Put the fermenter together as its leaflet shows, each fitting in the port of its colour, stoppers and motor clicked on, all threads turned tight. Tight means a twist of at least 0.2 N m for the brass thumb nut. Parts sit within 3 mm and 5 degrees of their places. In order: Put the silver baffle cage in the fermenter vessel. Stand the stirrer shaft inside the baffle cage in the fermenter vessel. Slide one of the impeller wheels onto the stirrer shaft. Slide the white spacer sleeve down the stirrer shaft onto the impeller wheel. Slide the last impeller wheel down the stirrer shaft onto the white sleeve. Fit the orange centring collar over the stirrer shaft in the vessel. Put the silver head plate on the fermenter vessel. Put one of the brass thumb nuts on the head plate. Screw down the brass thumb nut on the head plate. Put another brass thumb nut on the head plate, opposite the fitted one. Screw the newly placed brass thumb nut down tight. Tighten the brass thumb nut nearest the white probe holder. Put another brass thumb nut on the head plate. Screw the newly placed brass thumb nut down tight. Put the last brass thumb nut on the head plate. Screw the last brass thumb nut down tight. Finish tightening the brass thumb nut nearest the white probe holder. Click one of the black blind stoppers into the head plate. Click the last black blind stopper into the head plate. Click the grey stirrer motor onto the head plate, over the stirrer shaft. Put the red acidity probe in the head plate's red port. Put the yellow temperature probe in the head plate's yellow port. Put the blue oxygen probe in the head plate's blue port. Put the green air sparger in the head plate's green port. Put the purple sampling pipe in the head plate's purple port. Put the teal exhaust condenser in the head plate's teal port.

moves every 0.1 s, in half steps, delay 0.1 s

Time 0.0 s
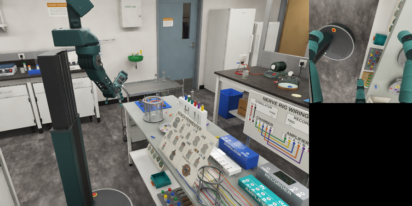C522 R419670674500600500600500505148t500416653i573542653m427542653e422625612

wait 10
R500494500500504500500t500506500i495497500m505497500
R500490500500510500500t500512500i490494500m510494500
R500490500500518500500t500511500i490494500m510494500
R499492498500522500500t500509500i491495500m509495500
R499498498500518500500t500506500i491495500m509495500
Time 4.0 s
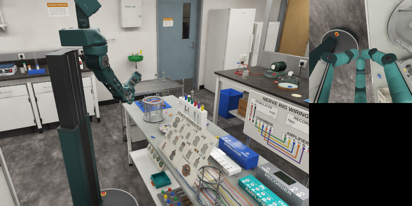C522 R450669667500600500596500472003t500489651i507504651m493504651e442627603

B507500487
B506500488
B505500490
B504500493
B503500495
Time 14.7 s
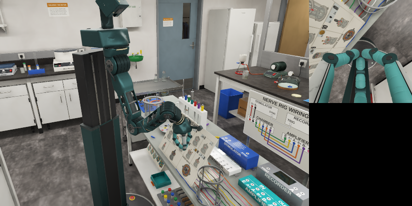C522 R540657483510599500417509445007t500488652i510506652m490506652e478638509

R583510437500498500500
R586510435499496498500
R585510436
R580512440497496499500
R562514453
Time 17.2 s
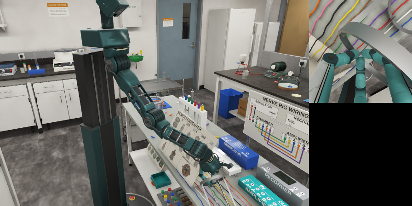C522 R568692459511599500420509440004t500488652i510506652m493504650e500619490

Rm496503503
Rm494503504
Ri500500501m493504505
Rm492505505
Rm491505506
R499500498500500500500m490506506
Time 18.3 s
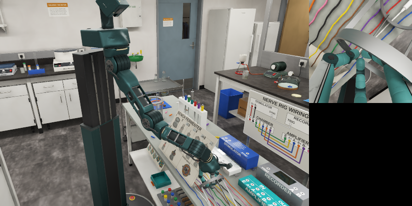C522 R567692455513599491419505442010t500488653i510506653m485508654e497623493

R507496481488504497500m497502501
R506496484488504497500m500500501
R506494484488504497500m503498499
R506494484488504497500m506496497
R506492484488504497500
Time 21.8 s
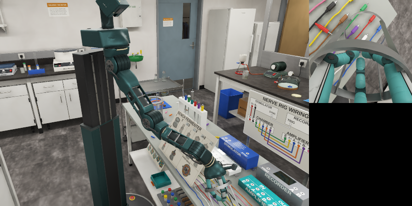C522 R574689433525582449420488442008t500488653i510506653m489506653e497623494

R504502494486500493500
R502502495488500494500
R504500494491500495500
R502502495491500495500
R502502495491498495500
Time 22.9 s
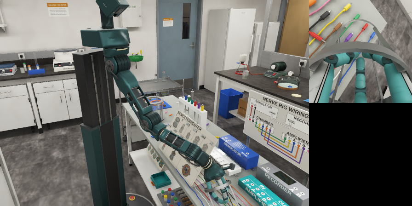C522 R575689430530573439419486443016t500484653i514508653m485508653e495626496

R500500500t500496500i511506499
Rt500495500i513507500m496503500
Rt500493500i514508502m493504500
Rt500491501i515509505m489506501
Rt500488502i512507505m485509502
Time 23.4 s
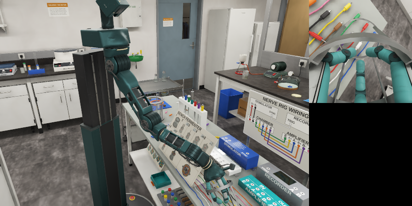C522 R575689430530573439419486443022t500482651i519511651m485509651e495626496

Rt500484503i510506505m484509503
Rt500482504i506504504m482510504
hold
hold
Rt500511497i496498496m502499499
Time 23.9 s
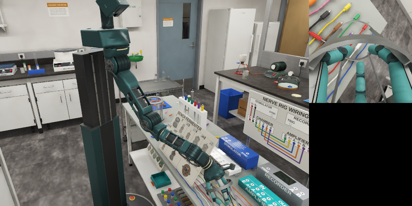C522 R575689430530573439419486443039t500471654i523513657m476514654e495625496

Rt500519494i499499497m507496497
R499498503t500525491i501501497m511493495
Rt500513495i501501497m506496498
Rt500496502i498499497m500500501
Rt500487505i498499499m496502502
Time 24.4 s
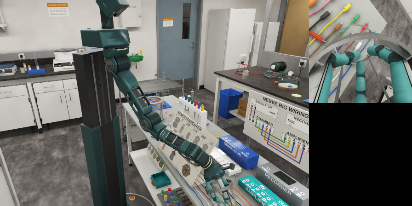C522 R575689431530573439419486443016t500493647i521512652m484509650e495626497

Rt500483506i498499501m495503502
Rt500478505i498499503m492504502
R500502500t500479504i498499503m491505503
Ri499499503m491505502
R500504500t500499500i500500502m495503501
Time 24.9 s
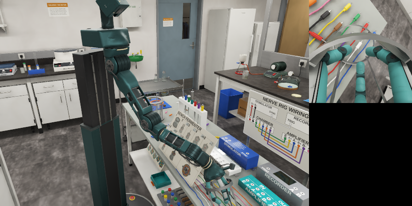C522 R575689431530573439419486443039t500465655i517510654m476514654e495626496

R500504500t500514497i502501500m501500499
R499504503504500503500
R496502506509500505500i501501497
R494502512514500507500
R496502511
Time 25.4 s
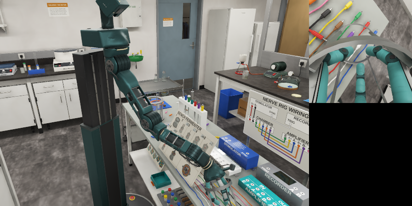C522 R575690432529576442419487442032t500477653i518510654m475514653e496625496

R500500504504500503500i502501499m502499499
Ri501501500
hold
Ri500500501
R497500504503500501500
R495498509506500504500
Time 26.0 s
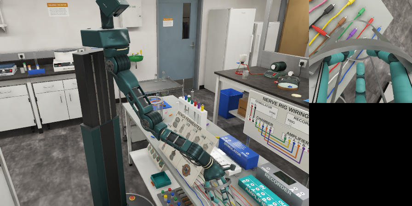C522 R574691433527579445420487442032t500477652i520511653m477513652e496624495

R493498514512500506500
R492498517514500507500t500501500
R490496520518500509500t500504499i500500499m501499499
R487492524520500510500t500506498m502499499
R488490526520500510500t500506498i500500499m502499499
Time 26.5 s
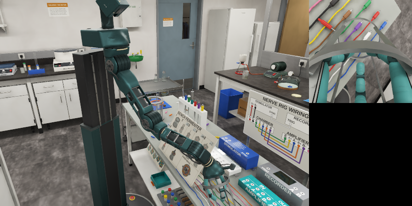C522 R572690438522587455421489440028t500480652i519511653m478513652e496624495

R488490526522500509500t500505498m502499499
R487488528523500511500t500504498i502501501m502499499
R485488529523500511500t500502499i503502502m502499499
R485490529523500511500i504502503
R487488528523500511500i504502502
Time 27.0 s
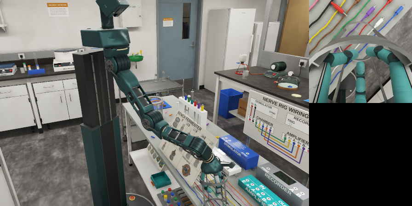C522 R568688445513596474421494438022t500487649i519511653m481511650e498622493

R487488528523500511500
R487488528520500510500
R487488524518500509500
R491490522518500509500
R491492518517500508500
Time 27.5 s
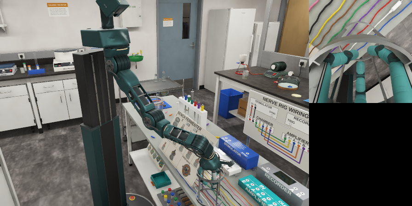C522 R564686453504600492422498438023t500487649i521512655m482510650e500618490

R492492515514500507500
R494494510
hold
hold
R494482501500506500500
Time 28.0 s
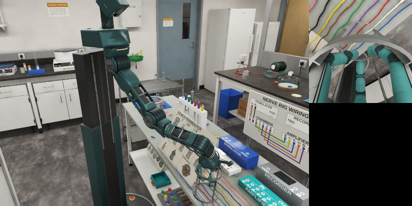C522 R563684456500600500422500438023t500487649i521512655m482510650e501617489

R484462499500514500500
R468440497500524500500
R457426498500532500500
R453420498501536502500
R453418498501538502500
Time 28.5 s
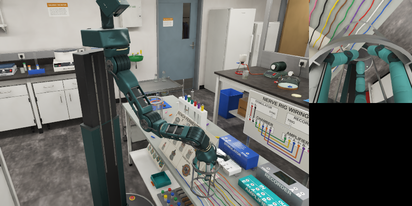C522 R556671456501600500411500454022t500487649i521512655m482510650e492625493

R454418497501540502500
R456420496501538502500
R455420495501538502500
R454420497500538500500
R459426497500536500500
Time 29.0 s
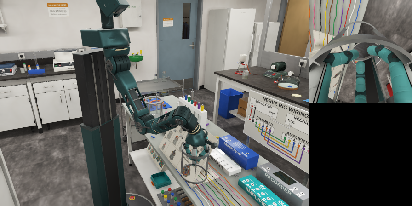C522 R544650455500600500401500488022t500487649i521512655m482510650e488628493

R463438497501530502500
R474460497501522502500
R486480498501514502500
hold
hold
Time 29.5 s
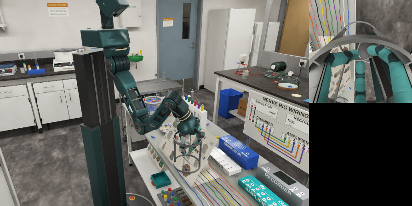C522 R537638454500600501400500509022t500487649i521512655m482510650e488627491

hold
hold
R500494500
R500480500e500482500
R500464500e499466503
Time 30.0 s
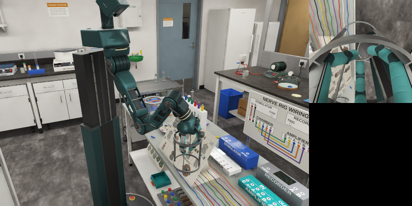C522 R537637454500600501400500509022t500487649i521512655m482510650e488625491

R498456501e499456503
R498462501e499462503
R498474501e498474501
hold
hold
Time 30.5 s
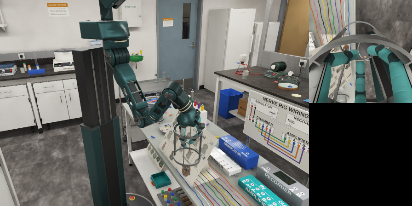C522 R536629454500600500400500509022t500487649i521512655m482510650e488617492

hold
hold
hold
B499500499
B495500495
B488500488
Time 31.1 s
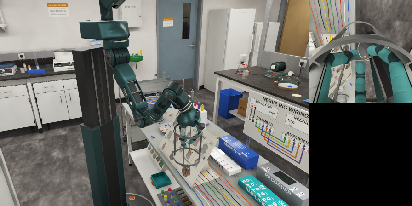C522 R536629454500600501400500509022t500487649i521512655m482510650e487617492

B481500479
B474501468
R492494502 B467502459
B461502451
B455503447
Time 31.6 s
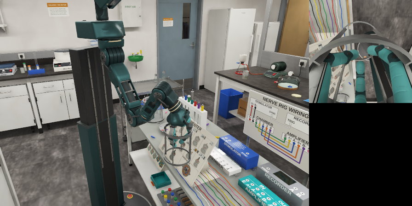C522 R520629455500600500401500516022t500487649i521512655m482510650e471617496

B449504442
B443505438
B439505436
B436506434
R497496504 B433506432
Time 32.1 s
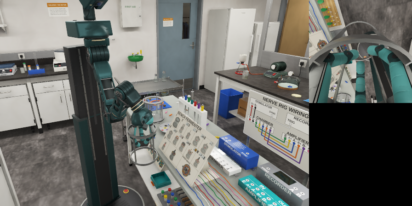C522 R477629459500600501407500536022t500487649i521512655m482510650e437617510

B429507432
B427507431
B426507432
B426507434
R502498504498500501500 B426506434
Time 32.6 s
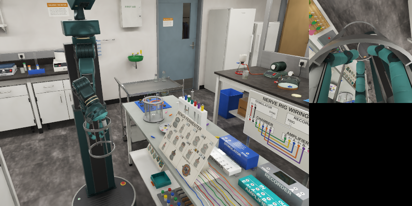C522 R425629477500600501419500559022t500487649i521512655m482510650e400617537

B427506435
B428506435
B430506437
R503498501 B434505441
B438505444
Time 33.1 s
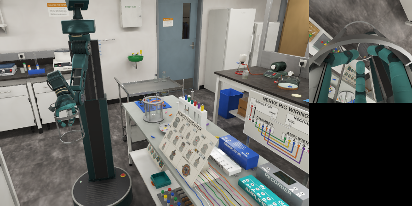C522 R381629508500600500437500578022t500487649i522512655m482510650e372617572

B441504448
B446504453
B451503459
B457503464
R503500496 B463502472
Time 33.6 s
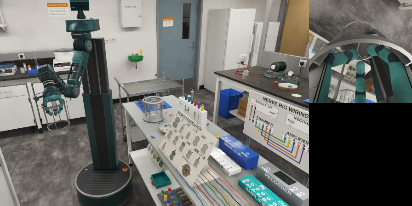C522 R353629540500600500454500589023t500487649i522512655m482510650e357617603

R503500496 B470501478
B476501485
B483501490
R502500495 B490501496
hold
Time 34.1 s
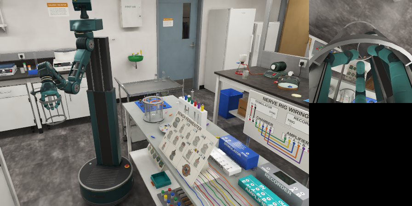C522 R344629555500600500461500592023t500487649i522512655m482510650e354617616

B500501504
B501501508
B500501513
B500501519
B500501527
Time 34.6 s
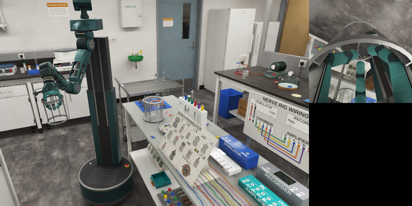C522 R348629554500600500458500591023t500487649i522512655m482510650e357617615

R504498503 B500501533
B500501539
B500501544
B499501550
B499501554
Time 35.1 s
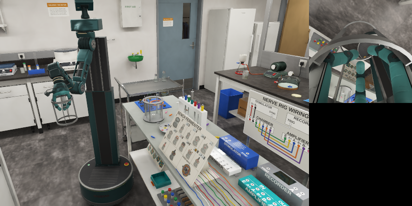C522 R367629551500600500446500584023t500487649i522512655m482510650e368617613

B499501560
B499501564
R503498501 B499501568
B499501572
B499501575
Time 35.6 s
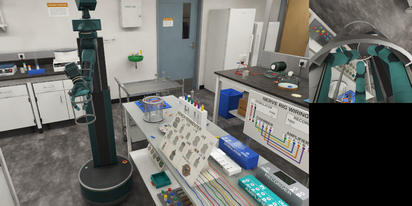C522 R399629553500600500428500569023t500487649i522512655m482510650e386617613

B499501578
B499501580
B499501583
B499501585
B499501586
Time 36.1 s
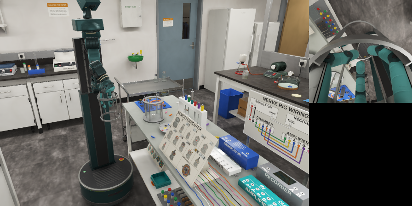C522 R436629566500600500411500545023t500487649i522512655m482510650e406617619

B499501587
B499501588
B499501588
B499501588
B499501586
